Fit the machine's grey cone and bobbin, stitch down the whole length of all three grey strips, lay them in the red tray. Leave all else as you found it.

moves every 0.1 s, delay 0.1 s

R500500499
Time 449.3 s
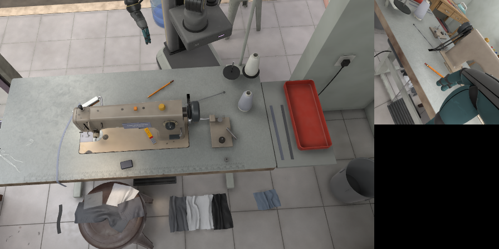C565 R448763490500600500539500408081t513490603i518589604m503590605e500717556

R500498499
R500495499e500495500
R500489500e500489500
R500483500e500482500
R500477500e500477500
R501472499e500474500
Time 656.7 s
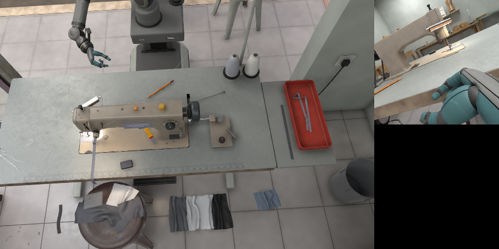C565 R397796474593531480480498402015t512520605i513558605m505537562e383751575

R501522500e500523500
R501522500e500522500
R501521500e501521500
R500524499e500524500
R500524499e500524500
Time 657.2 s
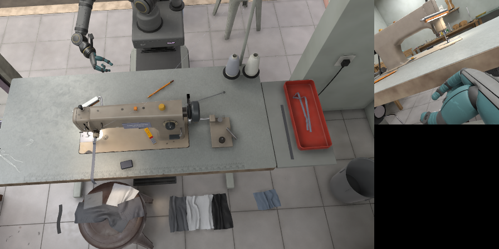C565 R397804474593531480480498402015t512520605i513558605m505537562e383759575

R500523499e500524500
R500522500e501523500
R500519500e502522501
R500515500e501518501
R500509499
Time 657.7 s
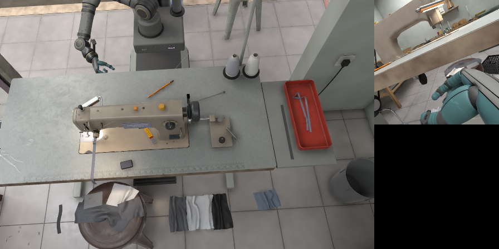C565 R397814474593531480480498402015t512520605i513558605m505537562e383769575

hold
hold
hold
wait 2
R500503500e500503500
R500507500e500507500
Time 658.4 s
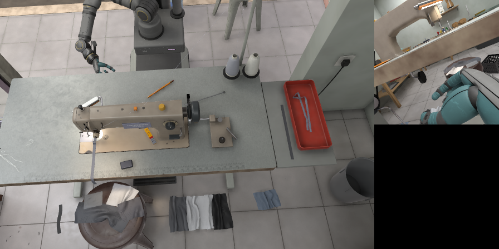C565 R397816474593531480480498402015t512520605i513558605m505537562e383771575

R500513500e500513500
R500518499e500518500
R501524499e500523500
R501529499e499527499
R501528500e500527500
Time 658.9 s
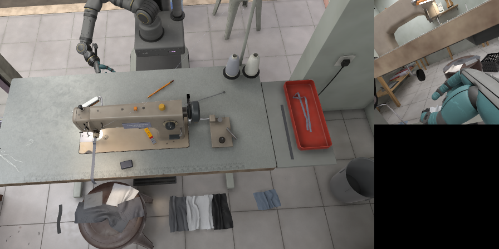C565 R397822474593531480480498402015t512520605i513558605m505537562e383777575

R500528500e500528500
R500528500e500528500
R500528499e500528499
R500528499e500528499
R500527499e500528500
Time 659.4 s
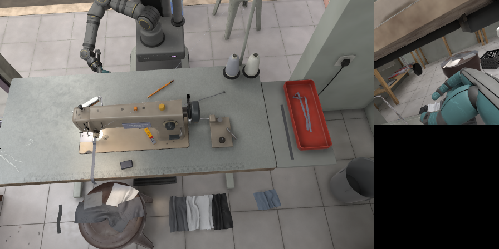C565 R397835474593531480480498402015t512520605i513558605m505537562e383789575

R500528500e500528500
R500528500e500528500
R500529500e500528500
R500526499e500527500
R500526499e500527500
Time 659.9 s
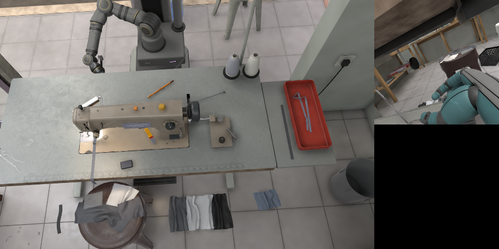C565 R397847474593531480480498402015t512520605i513558605m505537562e383801575

R500526499e500527500
R500528500e500527500
R501527500e500527500
R501526500e500526500
R501525499e500526500
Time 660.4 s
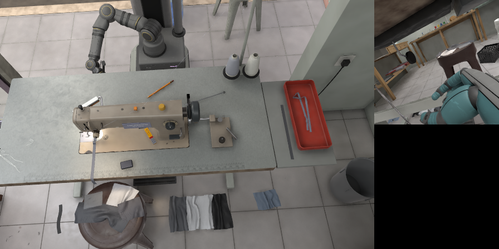C565 R397859474593531480480498402015t512520605i513558605m505537562e383815575

R500525499e500526500
R500525499e500526500
R500526500e500525500
R500525500e500525500
R500525500e500524500
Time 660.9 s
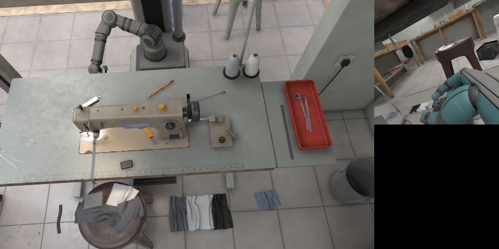C565 R397869474593531480480498402015t512520605i513558605m505537562e383824575

R500521500e501523500
R500517500e501519501
R500510500e501513501
hold
hold
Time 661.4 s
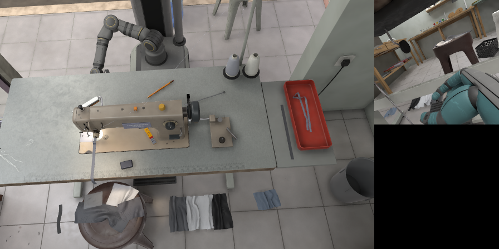C565 R397877474593531480480498402015t512520605i513558605m505537562e383833575

hold
hold
R500501499 B505501500
B514503500
B526506499
B538509499
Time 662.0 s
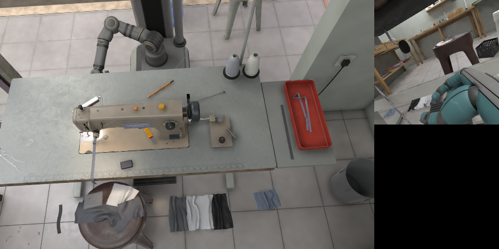C565 R398878471593531480480498402015t512520605i513558605m505537562e383833573

B549511499
B558513499
B564515499
B568516499
B569516499
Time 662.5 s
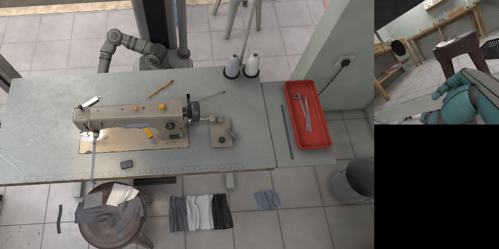C565 R405878445593531480479498402015t512520605i513558605m505537562e390833549

B569516499
B566515499
B561514499
B553512499
B543510499
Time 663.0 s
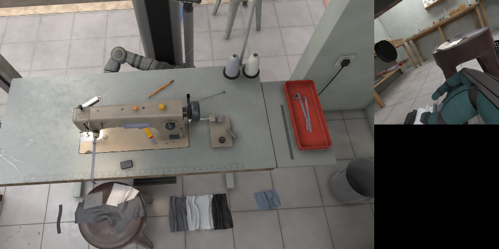C565 R414878410593531479479498402015t512520605i513558605m505537562e401833511

B533508499
B521505499
hold
hold
hold
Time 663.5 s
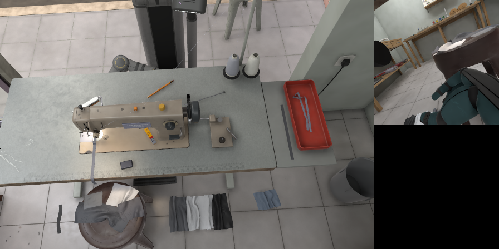C565 R417878401593531479479498402015t512520605i513558605m505537562e404833502

hold
hold
R494505491499499503500t500504500i500496500
R487510481499498506500t500506500i500495500
R478518467498496510500i500495500
R472523458497495514500t500505500i500494500
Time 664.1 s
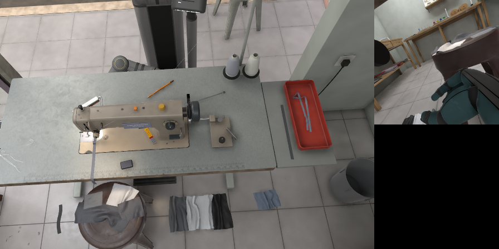C565 R415879399592533480480496402011t513523605i513556605m505537562e402834499

R471529452498495516500t500505500i500494500
R474535452500495518500t500505500i501494500
R487543456504497517500i500497500
R501550462509498517500t501505498i501494498
R518554473514500515500t500502500i500499500
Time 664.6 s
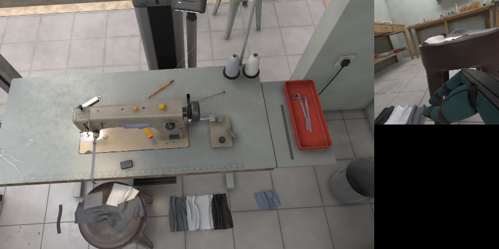C565 R404895379583554487489493401000t513530605i513548606m505537562e399843473

R529555482518502514500
R537555490520503512500
R540554493521504511500
R541553495522504510500
R541553495522504510500
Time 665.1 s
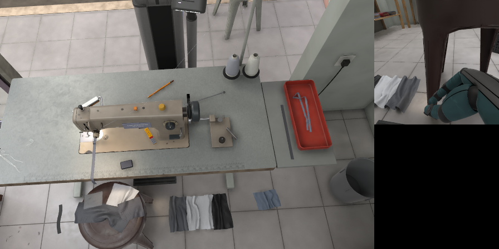C565 R415917373573569501487515402000t513532605i513547606m505537562e402841462

R541553495521504510500
R542553495521504511500
R542553495521504511500
R541553494521503511500
R539551494520503510500
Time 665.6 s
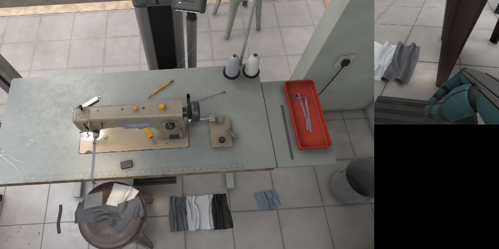C565 R432940371563575520477542412000t513532605i513547606m505537562e413839441

R536548495518503509500
R528539496513502507500
R518531498508502504500
R509524499504501502500
R505521499
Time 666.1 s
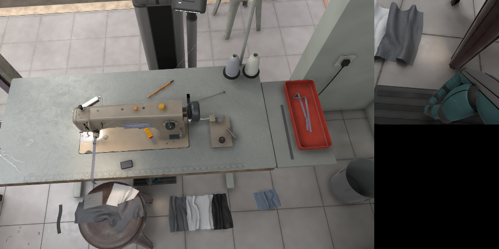C565 R446959370556575536469559425000t513532605i513547606m505537562e432849424

R502519500501500501500
R501519500
R500520501
R501522502
R501522502i499508502
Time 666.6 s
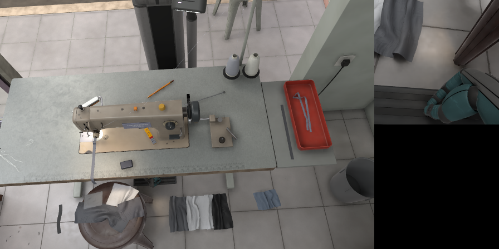C565 R447968369555575537467560427000t513530605i515540603m505537562e435860423

R502522503i498511503
R502517504i497514504
Ri497516505m500500501
Rt500504499i497518506
Rt500505498i497520506
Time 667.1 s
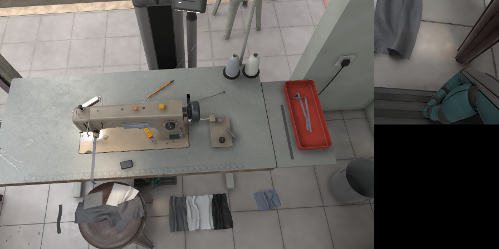C565 R446972368555575537467560427000t513528606i515537601m505536562e437865424

Rt500506498i497522506
Ri496524506
Rt500504499i496525506
R502507504i496527506
Rt500503499i496529506
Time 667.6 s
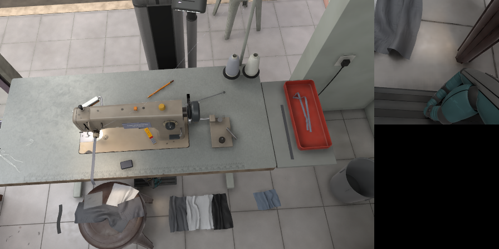C565 R447972368555575537467560427000t513529605i515538602m506536562e436865424

Ri495530506
Rt500504499i497517505
Rt501508498i499507503m500500498
Ri499505502m500500497
Ri499505502
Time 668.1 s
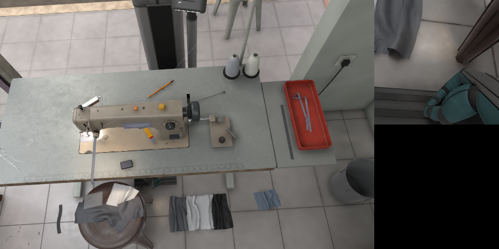C565 R446973368555575537467560427000t513529605i515538602m506536562e437865424

Ri499505502m500500497
Rm500500497
hold
hold
Rm500500498
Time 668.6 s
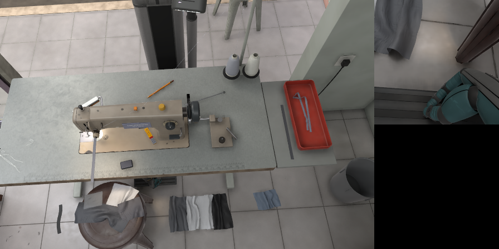C565 R446972368555575537468560427000t513529605i515537601m506536557e437865424

hold
hold
hold
hold
hold
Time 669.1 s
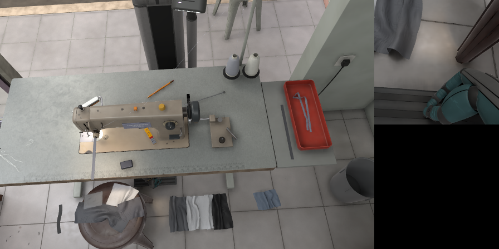C565 R446972368555575537468560427000t513529605i515537601m506536556e437865424

hold
hold
hold
hold
hold
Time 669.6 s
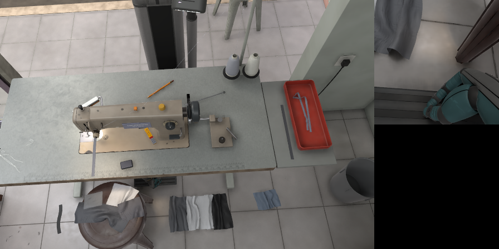C565 R446972368555575537468560427000t513529605i515537601m506536556e437865424

hold
hold
hold
hold
hold
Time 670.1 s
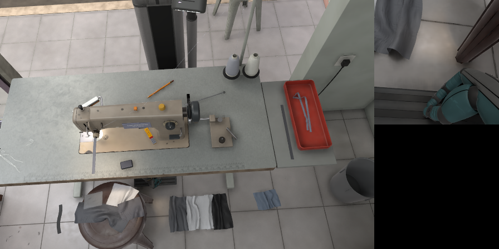C565 R446972368555575537468560427000t513529605i515537601m506536556e437865424

hold
hold
hold
hold
hold
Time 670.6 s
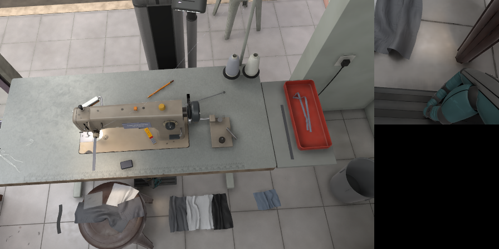C565 R446972368555575537468560427000t513529605i515537601m506536556e437865424

hold
hold
hold
hold
hold
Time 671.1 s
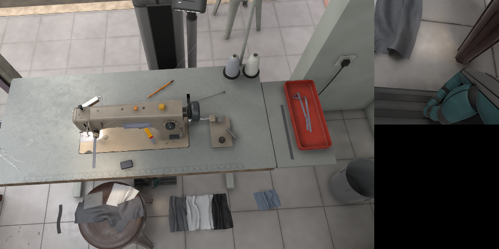C565 R446972368555575537468560427000t513529605i515537601m506536556e437865424

hold
hold
hold
hold
hold
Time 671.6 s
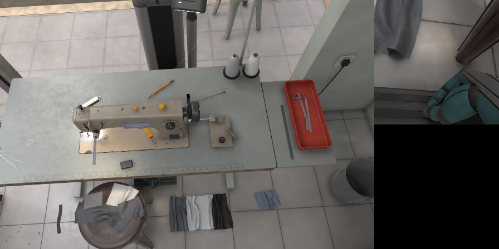C565 R446972368555575537468560427000t513529605i515537601m506536556e437865424

hold
hold
hold
hold
hold
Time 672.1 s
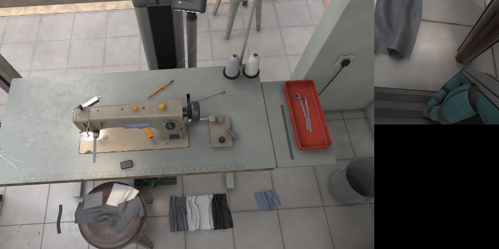C565 R446972368555575537468560427000t513529605i515537601m506536556e437865424

hold
hold
hold
hold
hold
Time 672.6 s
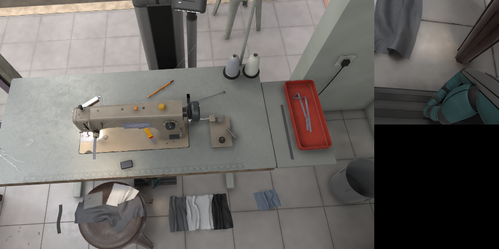C565 R446972368555575537468560427000t513529605i515537601m506536556e437865424

hold
hold
hold
hold
hold
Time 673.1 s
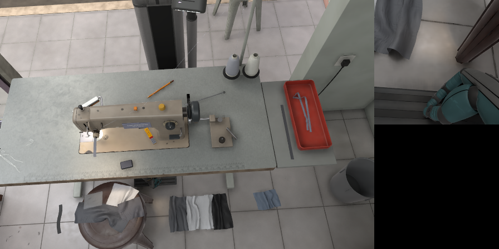C565 R446972368555575537468560427000t513529605i515537601m506536556e437865424

hold
hold
hold
hold
hold
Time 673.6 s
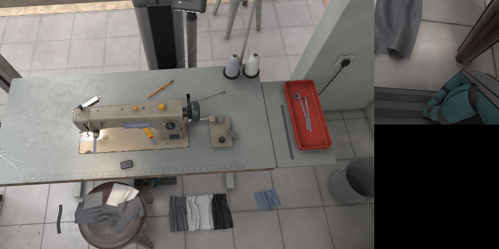C565 R446972368555575537468560427000t513529605i515537601m506536556e437865424

hold
hold
hold
hold
hold
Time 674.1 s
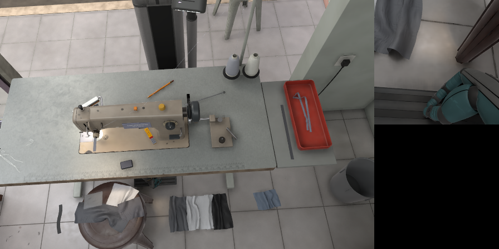C565 R446972368555575537468560427000t513529605i515537601m506536556e437865424

hold
hold
hold
hold
hold
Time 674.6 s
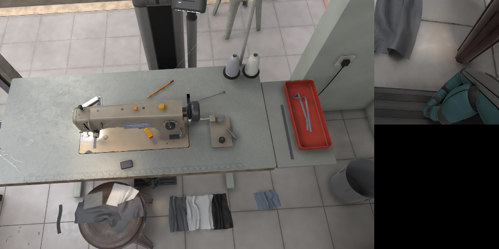C565 R446972368555575537468560427000t513529605i515537601m506536556e437865424

hold
hold
hold
hold
hold
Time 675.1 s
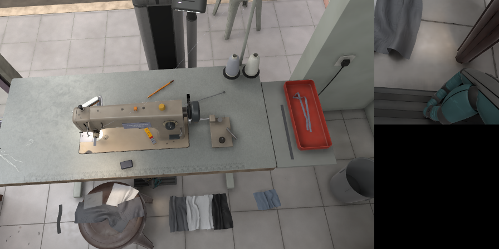C565 R446972368555575537468560427000t513529605i515537601m506536556e437865424

hold
hold
hold
hold
hold
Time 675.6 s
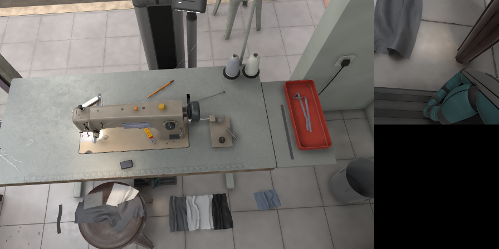C565 R446972368555575537468560427000t513529605i515537601m506536556e437865424

hold
hold
hold
hold
hold
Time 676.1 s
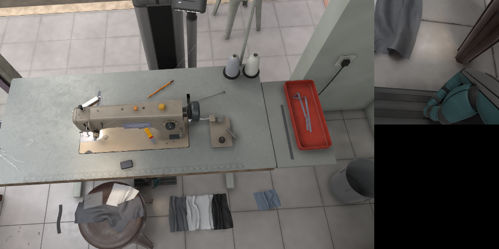C565 R446972368555575537468560427000t513529605i515537601m506536556e437865424

hold
hold
hold
hold
hold
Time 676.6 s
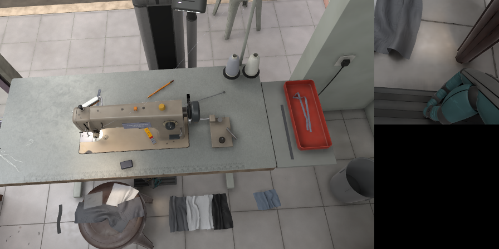C565 R446972368555575537468560427000t513529605i515537601m506536556e437865424

hold
hold
hold
hold
hold
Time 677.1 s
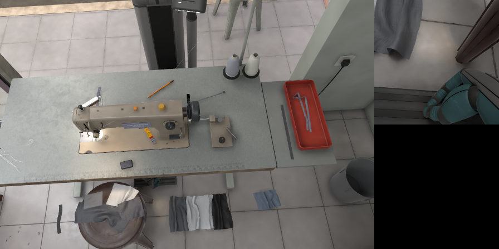C565 R446972368555575537468560427000t513529605i515537601m506536556e437865424

hold
hold
hold
hold
hold
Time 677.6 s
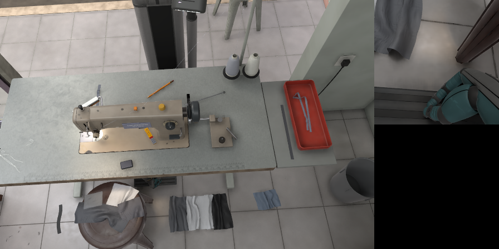C565 R446972368555575537468560427000t513529605i515537601m506536556e437865424

hold
hold
hold
hold
hold
